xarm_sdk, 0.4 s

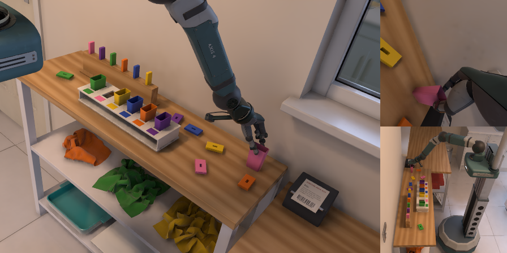R 657 -363 83, 4 -51 -86, 100 7 0, 14, tips 16 27 125, 15 67 125, 7 44 66. Camera -194 -680 737, 67 46 -58, 64 -75 15
arm.set_servo_cartesian([656.9, -362.8, 83.5, 179.9, 30.8, 93.8])
arm.set_gripper_position(122)
arm.move_thumb(15.5, 26.8, 124.8)
arm.move_index(14.9, 67.1, 125.5)
arm.move_middle(6.7, 44.0, 66.0)

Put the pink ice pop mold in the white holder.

arm.set_servo_cartesian([656.9, -362.3, 83.7, 179.9, 31.4, 94.5])
arm.set_gripper_position(195)
arm.move_thumb(15.4, 21.2, 125.0)
arm.move_index(14.8, 72.9, 125.7)
arm.move_middle(6.6, 44.0, 66.7)
